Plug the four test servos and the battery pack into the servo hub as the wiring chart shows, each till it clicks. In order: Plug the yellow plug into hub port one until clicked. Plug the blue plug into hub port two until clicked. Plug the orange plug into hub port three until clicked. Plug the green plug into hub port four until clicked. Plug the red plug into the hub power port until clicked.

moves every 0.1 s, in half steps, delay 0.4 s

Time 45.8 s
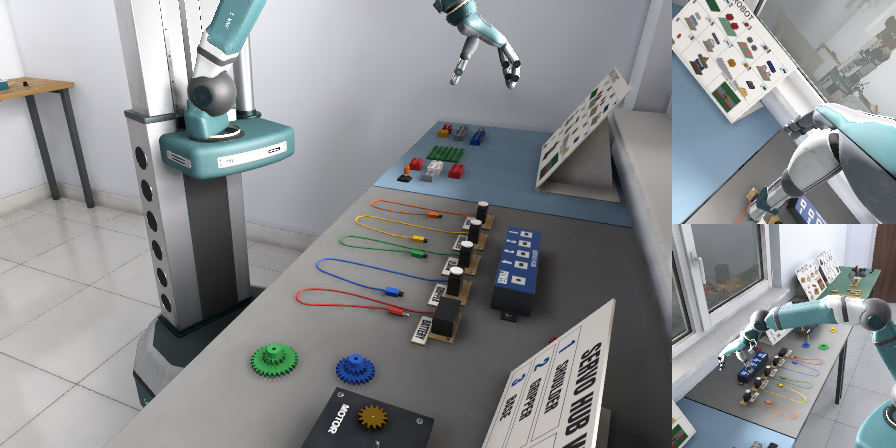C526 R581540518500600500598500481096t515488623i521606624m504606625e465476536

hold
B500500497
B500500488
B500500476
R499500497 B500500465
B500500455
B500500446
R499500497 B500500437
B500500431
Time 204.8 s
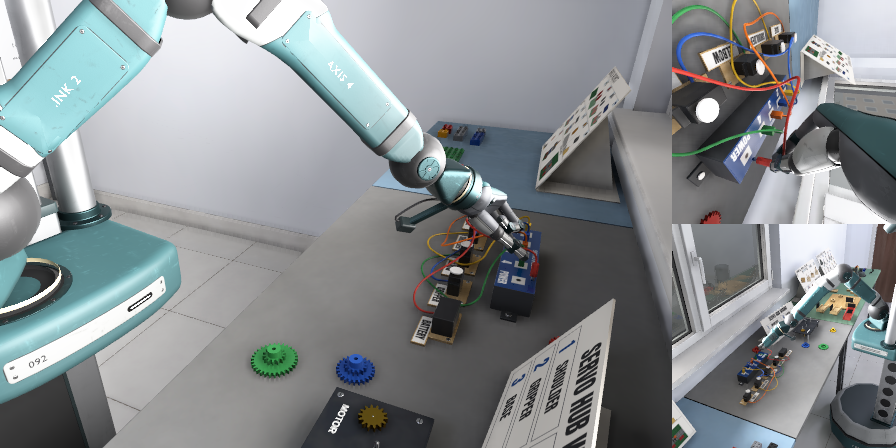C526 R573586412563569464550499587000t513541626i517549625m506545562e463492385

hold
R499504499
hold
R500502500
hold
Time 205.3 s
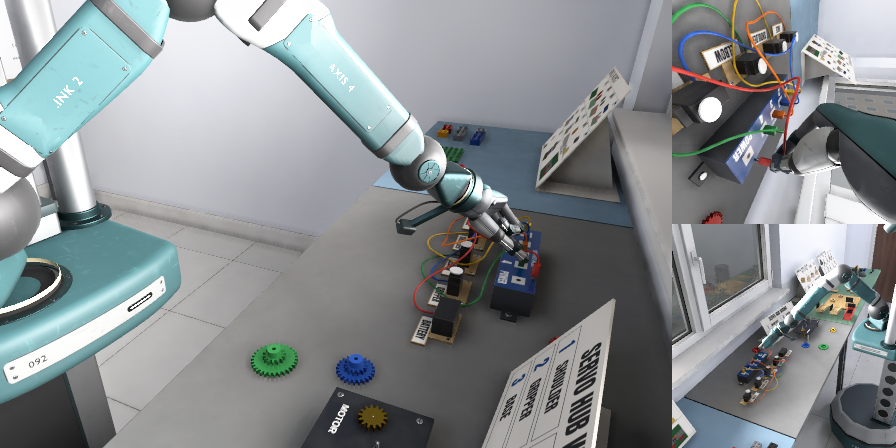C526 R573587412563569464550499587000t513541626i517549625m506545562e463492385

hold
hold
hold
hold
hold
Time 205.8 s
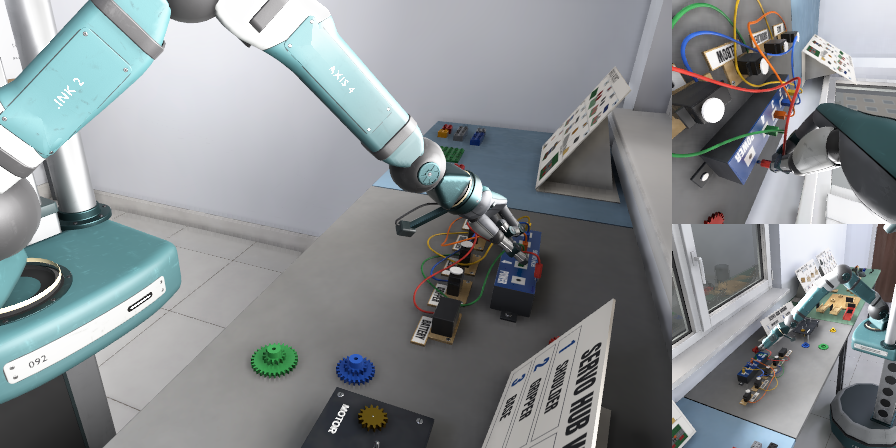C526 R573588412563569464550499587000t513541626i517549625m506545562e463493386

hold
R500496500
R500490500
R499484499
R499482499
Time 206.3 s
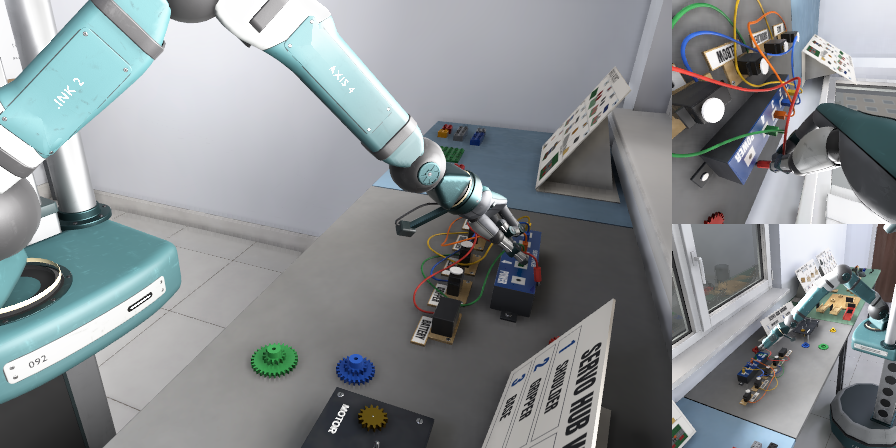C526 R573588412563569464550499587000t513541626i517549625m506545562e463493386

R500478500
R499472501
R494464503
R490460504
R481460506
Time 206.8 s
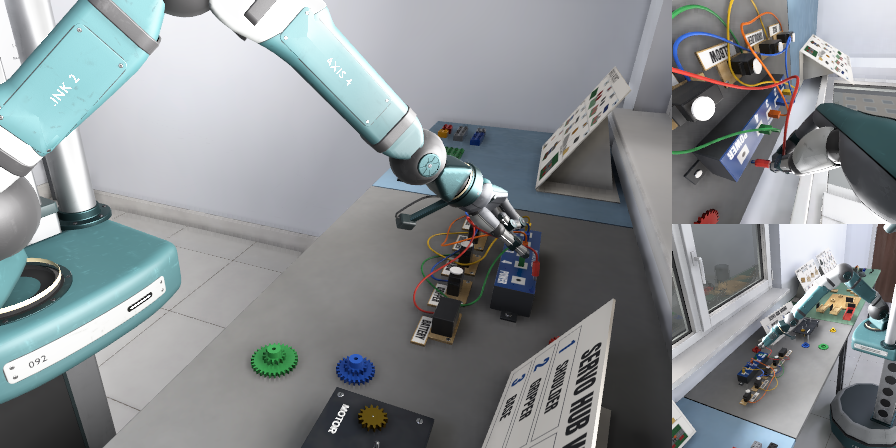C526 R573585412563569464550499587000t513541626i517549625m506545562e462491385

R474462510500498500500
R462470515500496500500
R454478520500494500500
R445486523500494500500
R442490523500494500500
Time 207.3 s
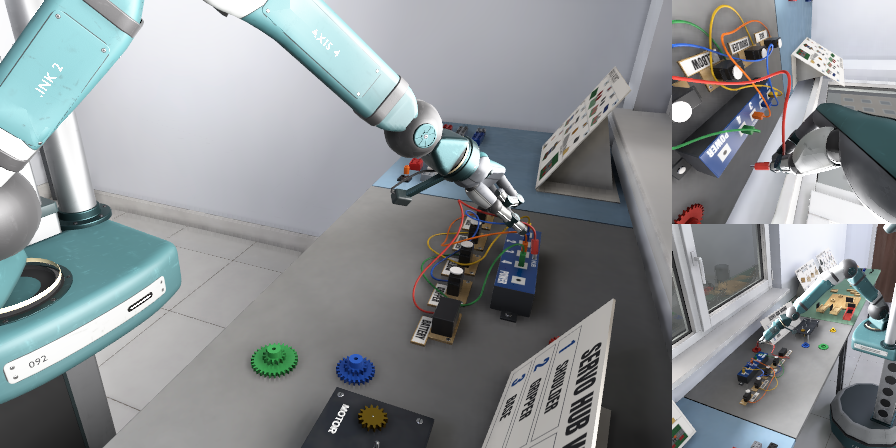C526 R569574414563569465549499587000t513541626i517549625m506545562e455485384

R442490525500492500500
R442492525499492501500
R443494527500492503500
R445494528501492501500
R447496534500490500500
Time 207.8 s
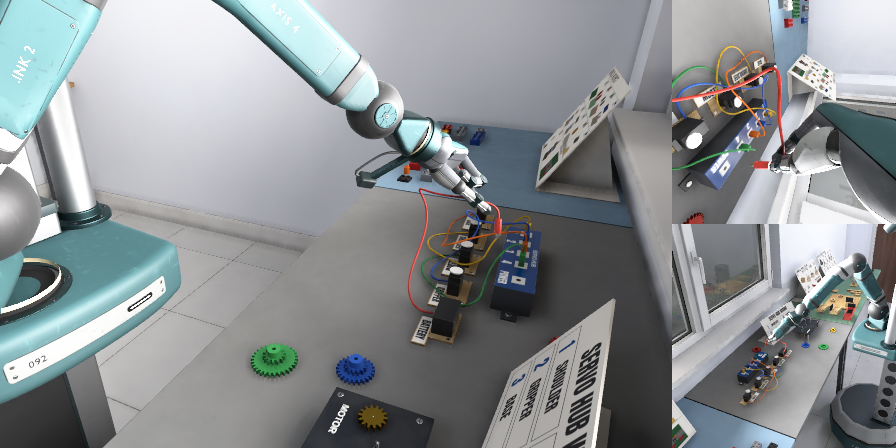C526 R556570419565569469544499590000t513541626i517549625m506545562e447479384

R450500537500490500500
R455504543500488500500
R459506547500488500500
R463508552501488501500
R469512555500488503500
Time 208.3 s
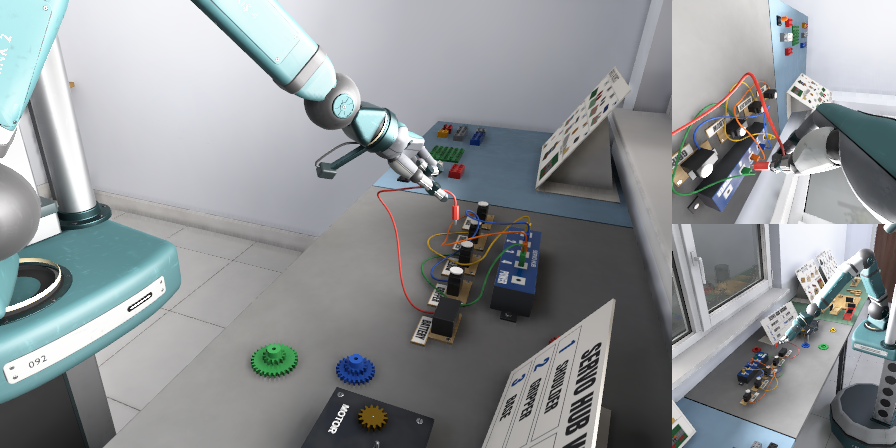C526 R542568427568569475536499593000t513541626i517549625m506545562e437474383

R474514558500488500500
R481516560500488500500
R483516561500488500500
R483518561500488500500
R483516559500490500500
